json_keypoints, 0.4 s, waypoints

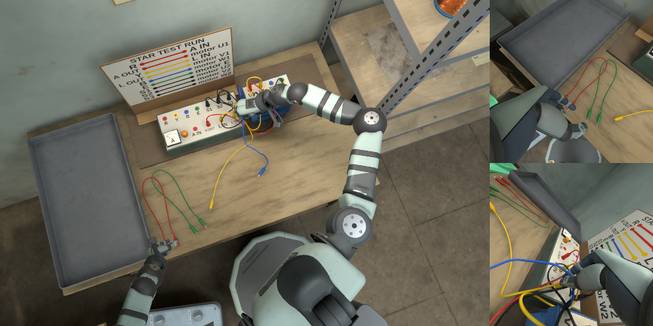R 550 -321 991, 11 10 -99, 72 68 14, 0, tips 12 34 106, 14 43 105, 6 36 63, -8 34 56. L 429 151 1012, -7 -75 -65, -57 -51 65, 17, tips 13 -19 104, 13 -60 105, 5 -37 62, -8 -34 56. Base. Camera 220 25 2268, 16 -17 -97, -74 -68 0
{"right": {"points": [537.1, -332.9, 1109.9, 542.8, -328.2, 989.7, 557.2, -314.6, 992.5], "thumb": [12.5, 34.3, 105.8], "index": [14.0, 43.4, 105.4], "middle": [5.5, 36.4, 62.6], "ring": [-8.4, 34.2, 55.9]}, "left": {"points": [436.7, 241.8, 1090.0, 418.2, 141.9, 1023.5, 439.1, 160.9, 999.5], "thumb": [12.8, -18.8, 104.2], "index": [13.1, -60.2, 105.3], "middle": [4.7, -36.7, 62.3], "ring": [-8.2, -33.8, 55.9]}, "base": [0.0, 0.0, 0.000]}

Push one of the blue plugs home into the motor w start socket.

{"right": {"points": [539.7, -335.1, 1116.9, 545.4, -330.4, 996.7, 559.7, -316.8, 999.6], "thumb": [14.4, 52.7, 98.4], "index": [16.9, 26.2, 98.7], "middle": [5.5, 36.4, 59.6], "ring": [-8.4, 34.2, 52.5]}, "left": {"points": [436.8, 241.7, 1090.0, 418.1, 141.8, 1023.6, 439.3, 160.9, 999.4], "thumb": [13.0, -18.7, 104.2], "index": [13.0, -60.7, 105.3], "middle": [4.6, -36.8, 62.4], "ring": [-8.2, -33.8, 55.4]}}
